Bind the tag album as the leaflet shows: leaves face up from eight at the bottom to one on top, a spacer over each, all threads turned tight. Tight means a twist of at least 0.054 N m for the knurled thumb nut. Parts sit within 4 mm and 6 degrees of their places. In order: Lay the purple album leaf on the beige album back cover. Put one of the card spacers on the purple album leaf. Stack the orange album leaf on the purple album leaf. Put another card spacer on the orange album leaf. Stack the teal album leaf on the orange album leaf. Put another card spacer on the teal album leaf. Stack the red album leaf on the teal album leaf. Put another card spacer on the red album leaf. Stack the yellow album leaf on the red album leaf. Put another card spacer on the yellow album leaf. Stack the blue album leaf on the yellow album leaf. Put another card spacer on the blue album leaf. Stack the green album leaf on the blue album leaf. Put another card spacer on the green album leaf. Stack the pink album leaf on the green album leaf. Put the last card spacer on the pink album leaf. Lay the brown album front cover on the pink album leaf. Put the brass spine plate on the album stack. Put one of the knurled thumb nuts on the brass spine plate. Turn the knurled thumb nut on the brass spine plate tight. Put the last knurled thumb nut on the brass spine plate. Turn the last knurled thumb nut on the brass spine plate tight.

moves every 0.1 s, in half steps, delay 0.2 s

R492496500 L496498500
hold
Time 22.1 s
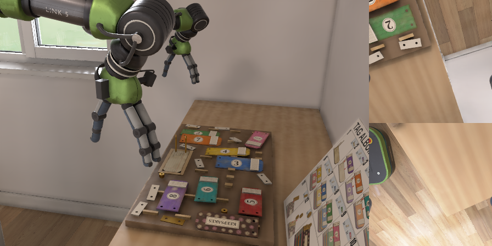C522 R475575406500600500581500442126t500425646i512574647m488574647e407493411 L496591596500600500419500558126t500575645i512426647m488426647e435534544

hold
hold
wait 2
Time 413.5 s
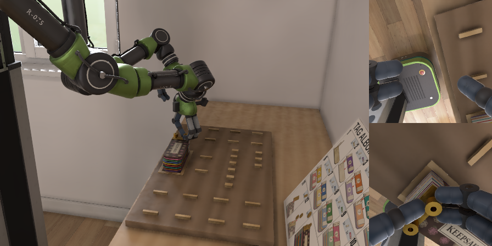C522 R503627534501600500570499429007t500487630i512512631m488512631e449552468 L491614590500600500585500447054t500536633i512465634m488465634e419577536

R500498500500644500500t500508494i500494496m500493495
R498496499502656501500t500510493i500492496m500491495
R498496499503656499500
R499494502504642497500t500504498i500497499m500497499
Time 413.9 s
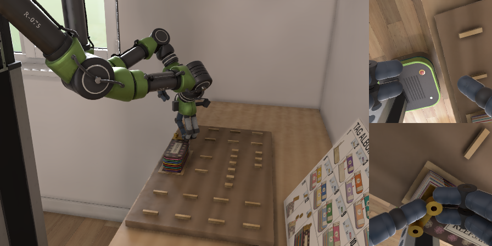C522 R503627533500600498537498407005t500489629i512511630m488511630e443558464 L490614590500600500585500447054t500536633i512465634m488465634e419577536

R499496502504616497500t500499501i500501501m500502501
R499496502504560497500t500498501i500502501m500504501
R498496499504484497500t500497500i500503500m500504500
R496498498501418498500t500497499i500503499m500504499
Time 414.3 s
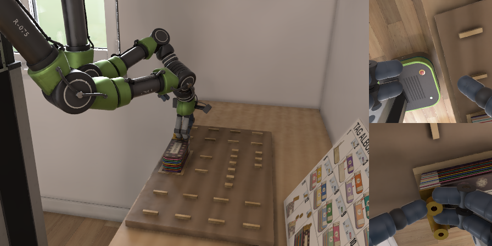C522 R503627533499600499462498408005t500489629i512511631m488510630e433565460 L490614590500600500585500447054t500536633i512465634m488465634e419577536

R496498500501372498500i500503499
R497498501503350499500t500499500
R496496503502338501500
R495496502504344502500t500503501i500496501m500496501
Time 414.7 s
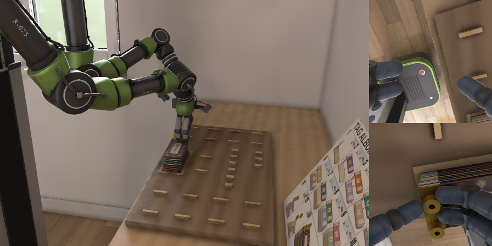C522 R503627533500600498484498401012t500485628i512514630m488514630e435564460 L490614590500600500585500447054t500536633i512465634m488465634e419577536

R495494502504368502500t500504501
R494494499503416504500t500504501i500495501m500496501
R496494498503498504500t500505501i500499500m500501500
R498496499501576503500t500501499i500498499m500499499
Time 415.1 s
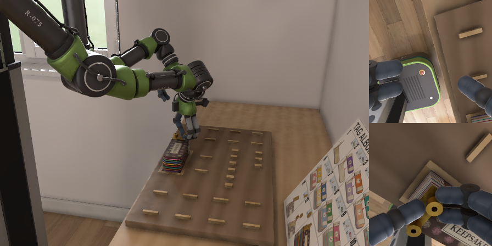C522 R503627534501600499561498420009t500487629i512513631m488513631e447554467 L491614590500600500585500447054t500536633i512465634m488465634e419577536

R498498499500630500500t500504496i500495497m500495497
R498498499500654500500t500508493i500492495m500491495
R498496499503658499500t500510493i500492495m500491495
R500496500504652497500t500507496i500494497m500494497
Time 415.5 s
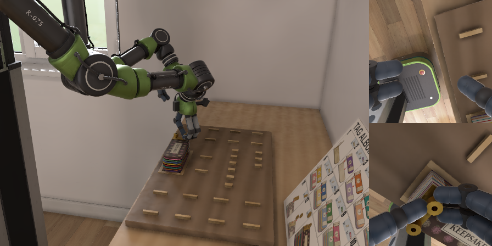C522 R503627534500600498537499407005t500489629i512511631m488512630e441559463 L491614590500600500585500447054t500536633i512465634m488465634e419577536

R500496500504628497500t500502499i500499500m500499500
R499496502504594497500t500499501i500502501m500502501
R497496501504522497500t500497500i500503500m500503500
R497498501501450498500t500496500i500504500m500504500
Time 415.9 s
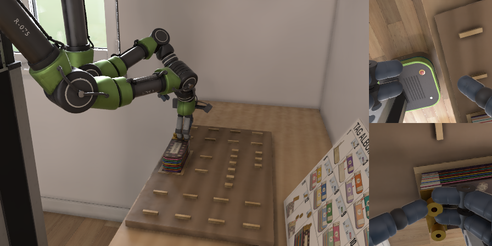C522 R504627533499600498469498405004t500489628i512510630m488511630e434564460 L490614590500600500585500447054t500536633i512465634m488465634e419577536

R496498500501392498500m500503500
R496498500501358498500i500502500m500502500
R497496501503342499500
R495496502504336502500t500501501i500498500m500498500
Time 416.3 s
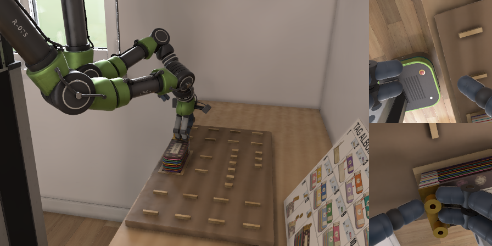C522 R503627533499600498474498403012t500485629i512514631m488515630e434564460 L490614590500600500585500447054t500536633i512465634m488465634e419577536

R495494502504354502500t500504501i500495500m500495500
R493494501504384505500t500505500i500495500
R496494500503458504500t500505500i500498500m500498500
R498496499502540501500t500501499i500499499
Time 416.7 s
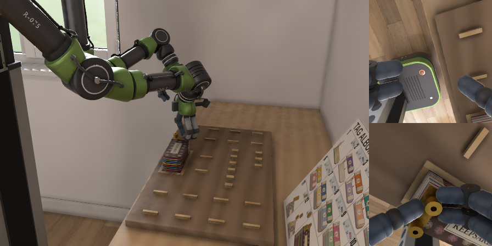C522 R503627534501600499554498416011t500486630i512513631m488514631e445556466 L491614590500600500585500447054t500536633i512465634m488465634e419577536

R498498499500608500500t500505496i500496497m500496497
R499496497500644500500t500508494i500493496m500493496
R498496499502656501500t500509494i500492496m500492496
R500496500503658499500t500509494m500492496
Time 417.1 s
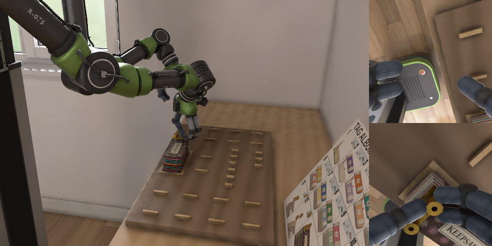C522 R503627534501600499555499416006t500489629i512511631m488513631e446555466 L491614590500600500585500447054t500536633i512465634m488465634e419577536

R499496502504642497500t500504498i500498499m500496499
R499496502504618497500t500500501i500502500m500501500
R497496501504560497500t500498500i500503500m500502500
R497496501504484497500t500497500i500504500m500503500
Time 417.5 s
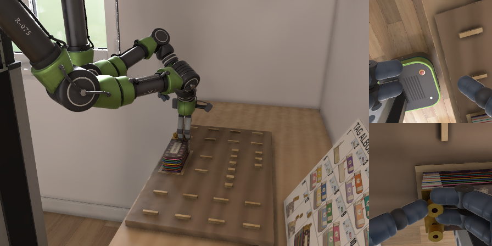C522 R504627533499600498477498403003t500490628i512509629m488511630e435564460 L490614590500600500585500447054t500536633i512465634m488465634e419577536

R496498500501418498500t500497499i500503500m500503499
R496500500501372498500i500503500
R497498501501350498500m500501500
R497496501503340499500t500499500
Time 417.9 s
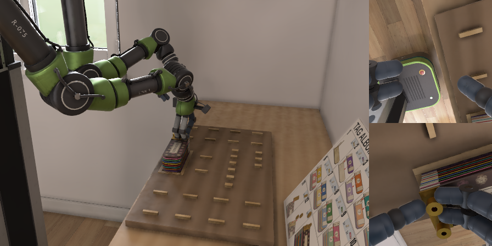C522 R503627534499600499467499406010t500487629i512513630m488515630e433565460 L490614590500600500585500447054t500536633i512465634m488465634e419577536

R497494501504344502500m500499500
R496494500504368505500
R493494501503400504500t500499501
R494494499503440504500i500501501
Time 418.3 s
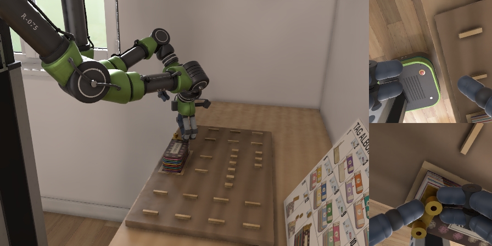C522 R503627533501600498545498411013t500485628i512515630m488516630e444557465 L491614590500600500585500447054t500536633i512465634m488465634e419577536

Rt500499501
Rm500500501
hold
hold
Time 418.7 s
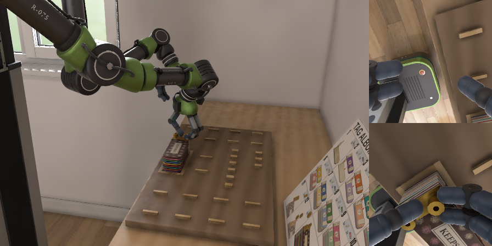C522 R503627534500600500578500438014t500484629i512515630m488515630e451550470 L491614590500600500585500447054t500536633i512465634m488465634e419577536

hold
R499500497500504500500t500505500i500495500m500495500
R500500496499508497500
R500500496501520498500t500505500i500495500m500500499
